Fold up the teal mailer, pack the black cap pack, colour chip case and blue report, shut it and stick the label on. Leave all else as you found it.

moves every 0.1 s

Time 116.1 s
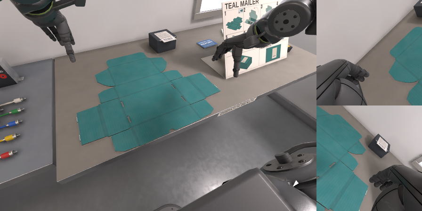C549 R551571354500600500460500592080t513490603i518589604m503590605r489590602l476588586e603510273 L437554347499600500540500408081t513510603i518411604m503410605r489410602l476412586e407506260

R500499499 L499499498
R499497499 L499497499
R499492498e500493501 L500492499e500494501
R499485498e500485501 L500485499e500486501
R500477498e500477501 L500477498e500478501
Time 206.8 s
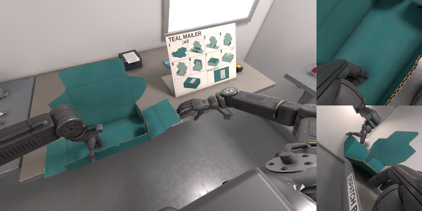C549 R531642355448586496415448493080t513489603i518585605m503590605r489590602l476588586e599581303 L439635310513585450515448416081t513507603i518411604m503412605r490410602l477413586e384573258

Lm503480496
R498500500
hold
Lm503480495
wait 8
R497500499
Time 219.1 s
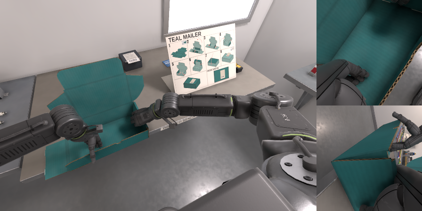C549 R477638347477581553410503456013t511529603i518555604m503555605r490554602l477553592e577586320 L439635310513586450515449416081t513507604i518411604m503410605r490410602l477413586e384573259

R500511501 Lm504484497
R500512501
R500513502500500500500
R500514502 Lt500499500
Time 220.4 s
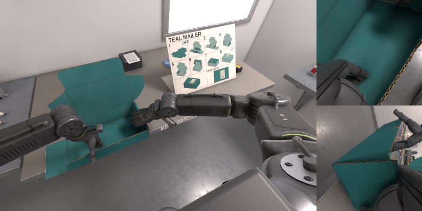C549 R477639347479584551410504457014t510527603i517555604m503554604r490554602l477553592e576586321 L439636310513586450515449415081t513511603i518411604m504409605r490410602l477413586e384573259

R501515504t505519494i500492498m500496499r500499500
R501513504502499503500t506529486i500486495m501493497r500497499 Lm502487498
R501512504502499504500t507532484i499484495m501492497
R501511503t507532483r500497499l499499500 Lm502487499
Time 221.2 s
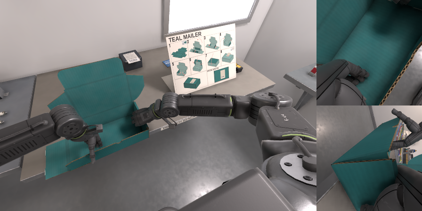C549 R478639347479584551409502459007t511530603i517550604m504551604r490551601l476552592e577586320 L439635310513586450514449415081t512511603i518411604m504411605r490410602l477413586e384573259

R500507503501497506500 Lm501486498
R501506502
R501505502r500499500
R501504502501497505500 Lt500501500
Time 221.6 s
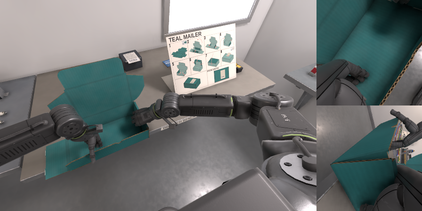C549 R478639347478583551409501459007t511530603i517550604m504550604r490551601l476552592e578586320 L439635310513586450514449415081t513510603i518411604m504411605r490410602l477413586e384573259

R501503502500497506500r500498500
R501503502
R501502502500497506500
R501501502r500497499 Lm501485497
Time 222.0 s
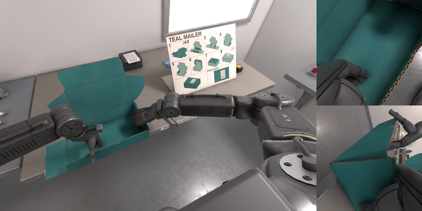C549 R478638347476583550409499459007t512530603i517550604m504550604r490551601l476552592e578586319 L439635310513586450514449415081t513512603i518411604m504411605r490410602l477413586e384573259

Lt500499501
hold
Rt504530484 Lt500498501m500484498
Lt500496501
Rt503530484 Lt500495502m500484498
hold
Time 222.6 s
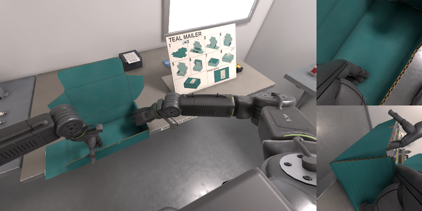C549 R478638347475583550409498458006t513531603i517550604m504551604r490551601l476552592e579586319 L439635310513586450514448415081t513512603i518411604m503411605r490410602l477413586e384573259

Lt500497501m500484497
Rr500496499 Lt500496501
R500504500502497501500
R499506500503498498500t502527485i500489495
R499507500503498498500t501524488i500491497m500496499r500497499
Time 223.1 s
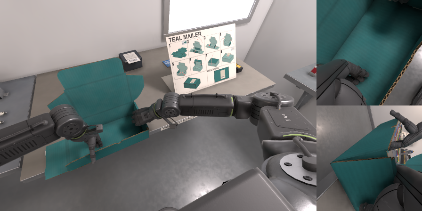C549 R477638347478583551409501458006t512531603i517549603m504550603r490550601l476552592e578586320 L439635310513586450514448415081t513509603i518411604m503411605r490410602l477413586e384573259

R499509500503498499500t501520491i500494498m500498499
R499510501t500516493i500496499m500499500 Lm501483496
R499512501t499513495i500498499m499500500r500499500
R499514501t502511496i500499499m499501500 Lt500498500
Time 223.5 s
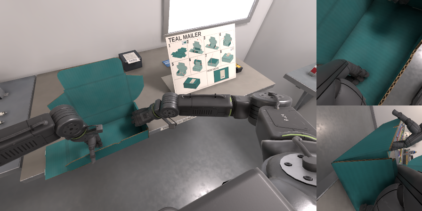C549 R477639347479583552410503458007t512530603i518550604m504550604r490549601l476552592e577586320 L439636310513586450514448415081t513509603i518411604m503410605r490410602l477413586e384573259

R500516501t502510496r500500501 Lm502484497
R500517502t503511496r500499500
R500519502t503516494i500496499m500499500 Lt500501500
Rt505524490i499492498m501496499r500498499 Lt500503500
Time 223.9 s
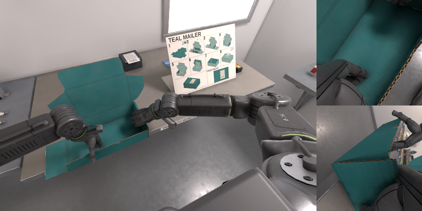C549 R477639348479583551410503457010t511528603i518551603m503551604r489550602l476552592e576586321 L439636310513586450514449415081t513508603i518411604m503410605r490410602l477413586e384573259

Rt505527487i499490496r500498499
Ri500491497r500498499
Rt505525489i500492497
Rt505524490i500493498 Lm502485498
Rt504518493i500495498m500499499 Lm502486498
R500517503t501506498i500498499m500499500r500499500
R500516503t500501500i501500500m500500501r500501500
R500515503t500499500i500501500m500501500l500501500 L500509498496500499500
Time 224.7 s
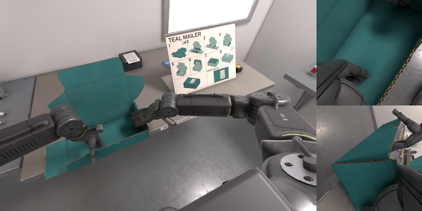C549 R477639347479584550410503457009t510528604i517550603m504550604r489549601l476552592e576586321 L439635310513586450514449415081t513511603i518411604m503409605r490410602l477413586e384573259

R501514503t501501500 L499505499498500499500e499497500
R501512504t501501499i500501500m500501499r500501500l500502500e502502498 L498504501498500499500m502487498e499493502
R502511504t501499499i500504500m500504500r500504500l500505500 L498504504e501490505
Rr500504500l500504500 L498505506m500488497e502491506
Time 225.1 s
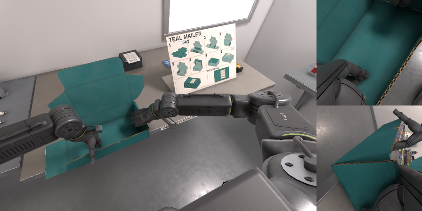C549 R477639347479584551410503457015t510524604i518553604m504552603r489551601l476554592e577585321 L439635310513586451514449415081t513511603i518411604m505409606r490410602l477413586e384570259

R502511504503499502500i500503500 L497505507m500488497e503493506
L498506506e503494506
Rt503499501i500505502m499501502r500502501 L498508505497500499500m499488497e503497505
R502509503503499503500t503508499i500500501m499501501r500499501l500498500 L499511502496500499500e503498505
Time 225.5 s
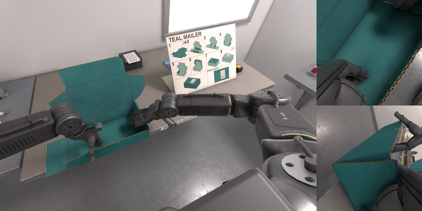C549 R477639347479584551410504457020t510523603i518557604m504555604r489554602l476557592e577585321 L438635311513585450514448416081t513511603i518411604m505410606r490410602l477413586e384567261

R502508503t504519495i500493499m500497500 L500514500495500499500m498488497e504498506
R502507503502499504500t504530487i500484495m500493497 L500514498495500499500e503501504
R502506503t505532484i499483494m501492496 Lt500497501m498486497
R501506503501499504500t505533484i499485495m500492497r500499500l500498500 Lt500495502
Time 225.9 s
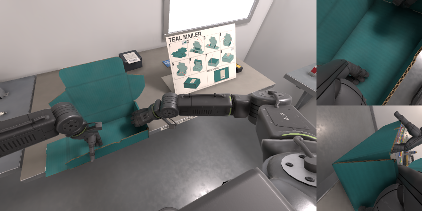C549 R477639347479583551410503457014t512527603i518554604m503553604r489553602l476555592e577585321 L438636312513585449513447416081t513514602i518411604m504412605r490410602l477413586e385566262

R501505503i499485495r500498500 Lm498485497
R501503502501498505500 Lt500494502m498484497
R501503502 Lt500493502
R501502502t504531483 L499512498t500493503
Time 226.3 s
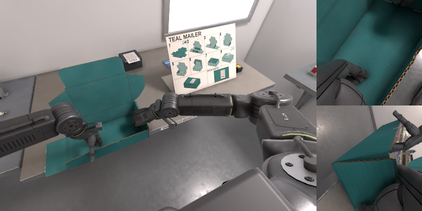C549 R477639347478583551409502458011t513528604i517552604m503552604r489552603l477554592e577585320 L438635312513585449513447416081t513513602i518411604m504412604r490410602l477413586e385566262

R501501502500497505500 Lt500493502m498484498
R501501502 Lm498483498r499500500
Lt501490503
Lt501488504m498483497
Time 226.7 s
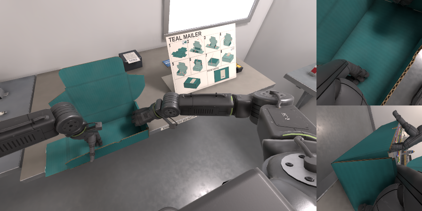C549 R477638348477583551409501458010t514529604i517552604m503552604r489552603l477554592e578585320 L438635312513585449513447416081t512516601i518411604m504411605r489410602l477413586e385565262

Lt501487505m498483497
Lt501486505
Rt502530483 Lt501485505
hold
Lt500487503
hold
Lt500488503
hold
Rt502530484 Lt499491502
Lt499491502
R500502501501498503500t501530484
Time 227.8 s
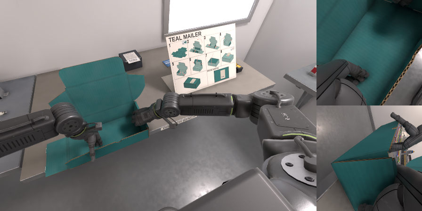C549 R477638348477583551409501458010t514529604i517552604m503552604r489552603l477554592e578585320 L438635312513585449513448416081t513509604i518411604m503411605r489410602l477413586e385565262

R500501501t501528485i500488495
R500501501502499502500t499523489i500491496m501496498
R500501501502499502500t499517493i500494498m500497499 L499513498495499499500t500492502
R500500501502499501500t499507498i499498499m500499499 Lt500493502
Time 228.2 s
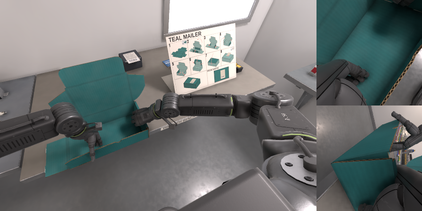C549 R477638347478583552409502459010t514529603i518552604m504552604r489552603l477554592e577585320 L438635312513585449513448416081t513509604i518411604m503412605r489410602l477413586e384565262

Rt500499500i499500500m499500500r500501500l500501500
R499498501502499499500t500499500i499501500m500501500r500502500l500502500 Lm498482496
R499496501503499497500t500498500i500502500m500502500r500503500l500503500
R499496501t500498500i500502500m500503500r500503500l500503500 Lt501491502
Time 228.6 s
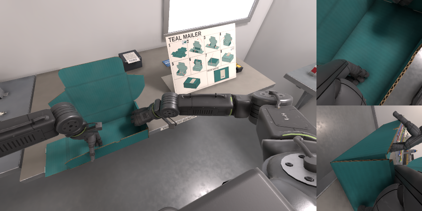C549 R477637347480582554409505459016t514527604i517556605m503554604r489554603l477556592e577585320 L438635312513585449513448416081t512510603i518411604m503412605r489410602l477413586e384565261

Rt499500501i500502501m500501501r500499500l500499500
Rt500506499i500497500m500498500r500496500l500496500 Lm499481496
R500499501499500501500t501514496i500492498m500496499
R500500501499500502500t502523491i500487496m501493498
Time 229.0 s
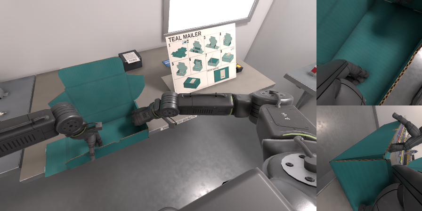C549 R478637347480582554409505458011t513530604i518554605m503553604r489552603l477553592e577585320 L438635311513585449513447416081t512507604i518411604m503413605r489410602l477413586e384565261

R500500501499500503500t503527487i499486495m501492497 Lt502494502
R499500500499500503500t503527485i499487495 Lm499480496
R498499499t503526485m500495498r501498499
R498499499499500502500t503527484i500487495m500493497r501493497l500499500 Lm500479495
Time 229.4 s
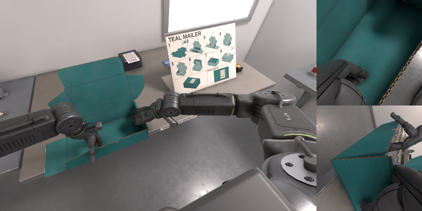C549 R478637348478582553409502459004t513534602i517550603m504551604r489551603l477552592e578584320 L438635311513585449514447416081t513509604i518411604m503413605r489410602l477413586e384565261

R498498499499500502500t503527485m500492497l500498500 Lt502493501
R498499499499500502500 Lm500479495
Rr500494498 Lm500479495
R498499499 Lt501496501
Lt500498500m501478495
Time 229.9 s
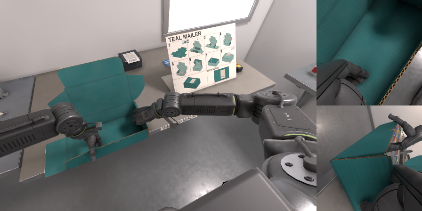C549 R478637348477582552409501459003t513534603i518550604m504550604r489550602l476551592e578584319 L438635311513585449514447416081t514507604i518411604m503413605r489410602l477413586e384565261

Lt500500499
hold
Lm501477495
Lm501477494r501499500
Lt499500500
Lm501476494
hold
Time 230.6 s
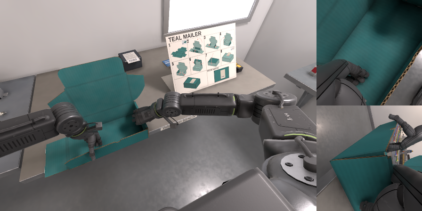C549 R478637347477582552409501459003t513534603i518550604m504550604r489550602l477551592e578584319 L438636311513585449514447416081t513507603i518411604m504414605r489410602l477413586e384565261

hold
hold
Lm500475494
Ri499488496r501494497l501499500 Lm500475493
hold
Lr500498500
Rm500492496l501497499
Lm500475493
hold
Lm500474493
hold
Lr501498499
Lm500474492
hold
Ri499489495r501495498l500499500
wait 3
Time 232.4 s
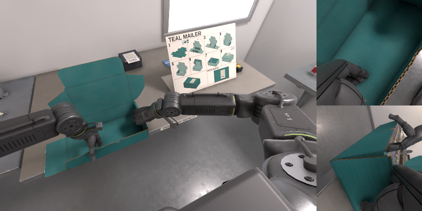C549 R478637347477582552409501459003t513533603i517549604m503550604r490550602l477550592e578584319 L438636311513585449514447416081t513507603i518411604m503413605r489410602l477413586e384565261

hold
hold
Lm500474492
hold
hold
hold
hold
hold
Rt503527485i500490496m501491496l500498499
hold
Lr501499500
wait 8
Lr500499501
Lm500474493
hold
hold
hold
Lr500499499
Lm500474492
Rt503526486i500491497m500491495l501498500
hold
hold
hold
Lm500473492
Lr501499500
R498503499500500500500
R498507499500500499500t502524488i500492497 Lm500473491
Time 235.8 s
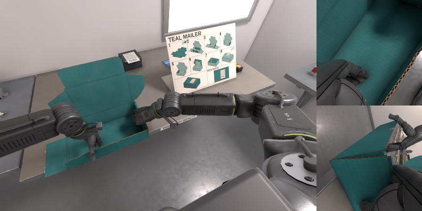C549 R478637348477582552409501458003t513533603i518549604m504550604r490550602l477550592e578584319 L438635311513585449514448416081t513507603i518411604m503413605r489410602l477413586e384565261

R498509499501500498500t502521490i500494498m500492496r500496498 Lr501499499
R498512499t501515494i500496499m500494497r500497499l500499499
R498514500t501506498i500499500m500498499r500499500l501500500 Lm501474492
R498515500500500498500t501501500i499500500m500500501r500500501l500501500 Lr501501500
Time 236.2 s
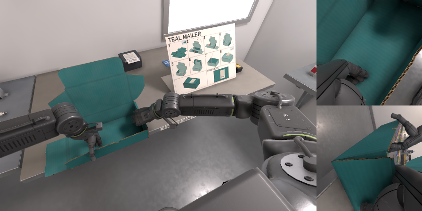C549 R477637348477582553409502458004t512532603i518549604m504549603r489549602l477549591e577585320 L438636312513585449514448416081t513507603i518411604m503411604r490409601l477413586e384566262

R498517501m500500501l500500501 Lm501475493
R499517502 Lt500502501r499501501
R500518502 Lt500503501m501476493
R501519503t503506498i501499500m500498499r500500499 Lt500503500
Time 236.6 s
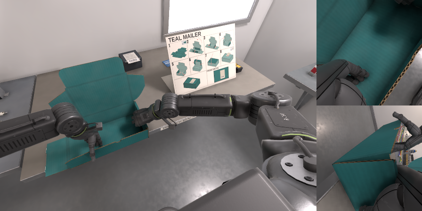C549 R477639348479583552409503459009t511527605i517549604m504549604r489549603l477549592e576586321 L438636312513585449514448416081t513510603i518411604m504411604r490410602l477413586e384566263

R501519504t503508498i501498500 Lm500477494
Rt504510497 Lm500478495
Rt504511497i500498500 Lm500479495
Rt505512496 Lt499496502m500480495
Rt505513496 Lt499495502m500480495
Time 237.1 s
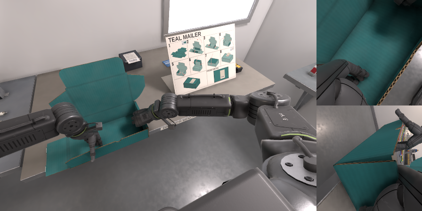C548 R477640348481584551409504459007t511527604i518547604m504547603r489549602l477549592e576586322 L438635312513585449514448416081t513513602i518411604m504410604r489410602l477413586e384566263

R501515504t506512496i500502500m500502501r500502500l500502500 Lt499495502m500481496
R501508504t506513495m500502500
R501500504t506512495i500503500m500503500r500503500l500503500 Lt500497501m500481496
R500497504t506510495i500503500m500503500r500504500l500504500 Lt500496501m500481496
R500495503t505510495r500503500l500503500 Lm500481496
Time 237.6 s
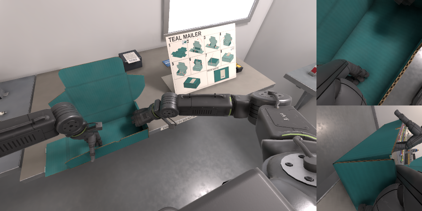C549 R478639347481583552409505459008t515529603i518550604m504550603r489552601l477552592e577585320 L438635312513585449514448416081t513512603i518411604m504412605r489410602l477413586e384565262

R500495501t502503497i500506500m500506501r500506501l501507500
R499492501499500501500t500502499i500504501m500504501r500503501l500505500 L499510497t500496501m500480496
R497483503493500497500t498495501i500507501m500507501r500506500l500507500 L499502497498499499500e500495501
R496472506486501493500t498495502i500504501m499504501r500502500l500504499 L498493497501498500500t500495502i500502501m500481497r501500499l499500500e498485500
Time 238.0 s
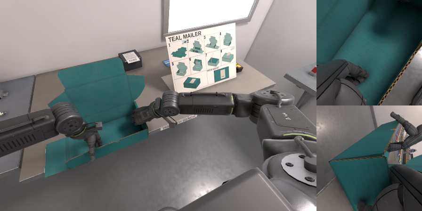C549 R478637347480583552409504459012t517530602i518555605m504555604r489557602l477558592e577584320 L438635311513585449514447416081t512509603i518411604m503413605r489411603l477413586e384565261

R495463508482501491500t497490502i500506500m499506501r500505500l500505499 L493483497506500501500t500496501r500501499e493480493
R495461507480501490500t497493502i500502500m499502501r500501500l500501500 L487476496510503503500t500498501m500497499r500502500l500502501e488479485
R494464502481504492500t497489501i500506500m500506500r500505500l500505500 L483472494512507503500t500498500m500512502r500503500
R494470499483508494500t498495501i500502500m500502500r500501500l500501500 L480473491513510503500t500491501i500504501m500516503r500505500l500502501
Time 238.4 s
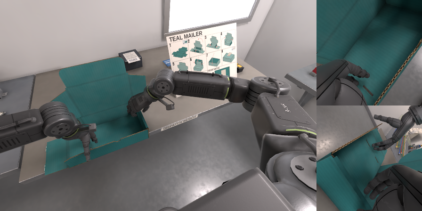C549 R477624349491595531408504460028t513520604i518560605m503561605r489561602l477563592e572576325 L435628309510590458513457411081t513505605i518413605m503402604r489412602l477416588e381558255

R493480496487513497500t499492500i500507500m500507500r500507500l500506500 L479477492513511503500t500498499i500505500m500513501r500505500
R492488496491516499500t500498500i500501500m500501500r500502500l500502500 L478481493513511502500t500498499m500510500r500505500l500502501
R491494494493518500500t500493500i500506500m500506500r500507500l500506500 L479485495512511501500t500501499i500504500m500505500r500504500
R491497493495519501500t500498500i500501500m500501500r500501500l500502500 L480489496511511501500t500497500i500505500m500505500r500505500l500503501
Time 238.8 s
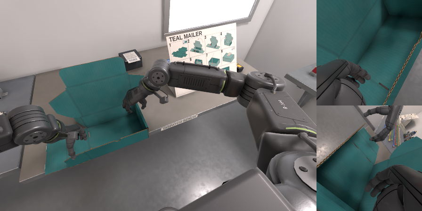C549 R474618347498598519403502476039t513514605i518565605m503565605r489566602l477567592e569575327 L427621308503596472501472404071t513501604i518418605m503416605r490419602l477419589e375555244

R492499492496519502500t500493500i500507500m500507500r500506500l500507500 L481493496511511500500m500506500r500504500
R492500491496519502500t500498500i500502500m500501500r500501500l500501500 L482496496511511500500t500495500i500504500r500505500l500504502
R492500492496520502500t500493500i500507500m500507500r500507500l501504500 L482499497510511499500i500504500m500505500r500504500
R492500492496520502500t500498500i500501500m500502500r500502500l500501500 L483501498509510499500t500495500i500505500m500505500r500505500l499503501
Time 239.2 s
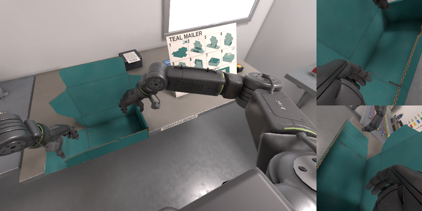C549 R471618345500599514400500499049t512508605i518570605m503570605r489571602l477572592e568576327 L421619308500599484488484402061t513496604i518424605m503422605r490424602l477424591e372555234

R492500492497520502500t500493500i500507500m500507500r500507500l500506499 L482502498509510498500i500505500m500505500r500504500
R492500491497520502500t500498500i500502500m500502500r500502500l500502499 L483503498509510498500t500495500i500505500m500505500r500505500l500505500
R492500491497520502500t500493500i500507500m500507500r500507500l500507498 L483503498510511498500i500504500m500505500r500504500
R492500491496520502500t500497500i500502500m500503500r500503500l500503499e491505501 L483503498509511498500t500496500i500502500m500501500r500505500l500504500
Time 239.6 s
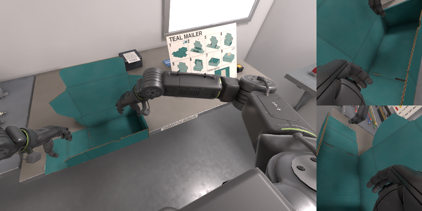C549 R468618342500600510403498524059t512503605i518576605m503576605r489576602l477577591e566578327 L415620308501600495475496403050t513492604i518430605m503428605r490430602l477429592e370557225

R492501491496519502500t500492500i500507500m500508500r500508500l500506498 L483503499509511498500t501484498i500508499m500504499r500504500
R493502492496520502500t500497500i500503500m500503500r500503500l500502499 L483504499509511498500t500496500i500504500m500504500r500504500l500504500
R493504492497520502500t500493499i500506500m500507500r500507500l500506497 L484504499509511498500t500497500i500505500m500505500r500504500l500504500
R493506492497520502500t500497500m500503500r500503500l500503498 L484504499509511497500t499500501i500504501m500504501r500505500
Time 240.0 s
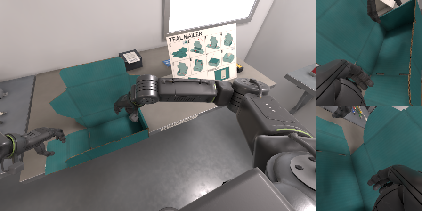C549 R466619339500600505412498547072t512497605i518582606m503582606r489583603l477581589e562581327 L409622308503600506462507408037t513484604i518435605m503433605r490434602l477434592e370558219

R493514492497518502500t500493499i500507499m500508500r500507500l500506497 L485506501507512496500i500504500m500504500r500505500l500504500
R494524493497515502500l500504498 L486510503506514495500t500497500i500505500m500505500r500505500l500504500
R496536495498510501500 L488512506505515494500t500496500i500504500m500505500r500504500l500504500
R499544498 L489512507505515494500t500496500i500505500m500505500r500505500l500504500
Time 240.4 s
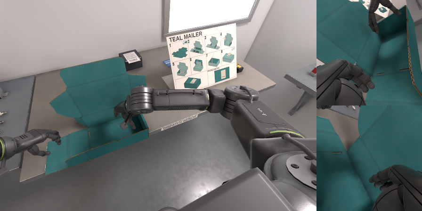C549 R463626337498600501422498563080t512491604i518589604m503590606r489590603l477587586e558587326 L404625309511599512449516415029t513482604i518441605m504438605r490440602l477438592e370560217

R501545499 L489512507505515494500t500496500i500504500m500505500r500504500l500504500
R502541499e500515492 L489512507505515494500t500496500i500506500m500505500r500505500l500505500
R502533499 L488512509505515493500t500496500m500505500r500504500l500505500
R501526499 L487512512505514493500t500496500i500506500m500505500r500505500l500505500
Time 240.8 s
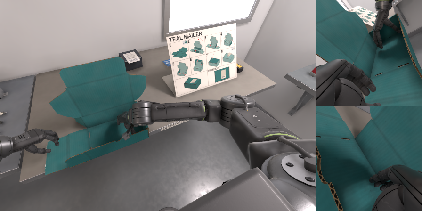C549 R463641337499600501423498564080t512490603i518589604m503590606r489590603l477588586e558593323 L400629312521597514436524427019t513477605i518447606m504444605r490446602l477443592e371567221

R501516499 L485511519505511493500t500496500m500505500r500504500l500505500
Rt501500500 L484511528505506493500t500495500m500505500r500503500
L482509541503497493500t500494499i500504499m500501500
Rt502500500m502500501 L482506551500489494500t501485495i500508497m500503499e517523541
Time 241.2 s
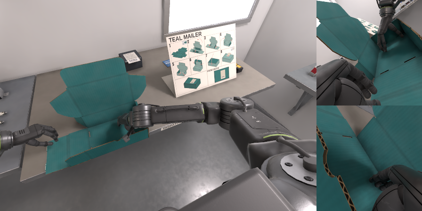C549 R463642338498600502423497564080t511489603i518589604m502590605r489590603l477588586e557594323 L394633322531593517433534434009t513471604i518451605m504450605r490450602l477448592e374575233

Rm502500501 L482502556498482495500t500498500i500501500m500501500e519520541
L483501557497479496500t500502501i500497501e520514541
Rt502501501 L483500557497478496500
L484499554498479497500
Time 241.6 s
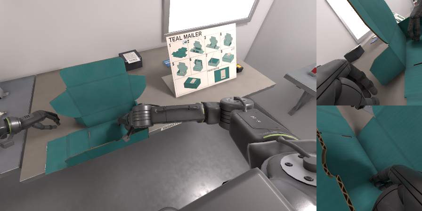C549 R462642338498600503423497564080t512488603i518589604m503589605r489590603l477588586e557594323 L388633341533592521451536421005t513469604i518452605m504450605r490450602l477448592e381580248

Rt502502501 L489499539499485498500
Rt503502501 Lt500501500
Rm501501502
L499499501
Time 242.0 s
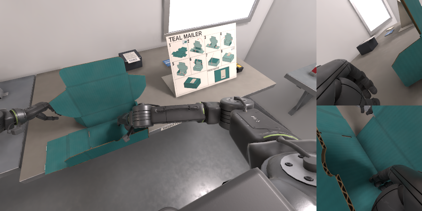C549 R462642338498600503423496564080t512489603i518589604m503590604r489590603l477588586e557594323 L385633351533591525462536415007t513470604i518451606m504450605r490450602l477448592e386581256

hold
L500499499499499501500t500503500i500497500m500498500r500498500l500498500
R501510499 L503497492496495503500
L507495482492491505500m500498500r500498500l500498500
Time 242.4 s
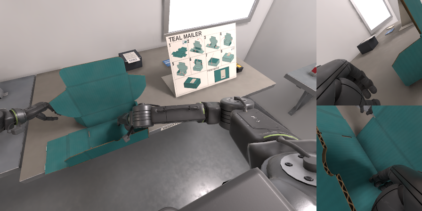C549 R462642338497600503423496564080t513489603i518589604m503590605r489590603l477588586e557594323 L385633350531592524464535414011t513472604i518449606m504449605r490449602l477447592e384580254

L510493474490489507500t500504500i500496500m500496500r500496500l500496500
Rt502502501m501501501 L512492471490488507500t500502500i500498500m500497500r500497500l500497500
L512492471490488506500t500506500i500495500m500494500r500494500l500494500
L512493471489488506500t500502500i500498500m500498500r500498500l500498500
